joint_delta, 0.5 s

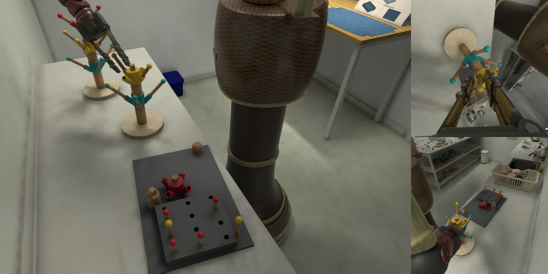R joints 8 47 32 67 27 75 -119, 547 51 249, -51 51 -69, -86 -21 47, 29. Torso joints 534. Base. Camera 385 1003 697, -11 -75 -65, -99 15 -1

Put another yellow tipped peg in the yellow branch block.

R521497473478489547506500 B500500500
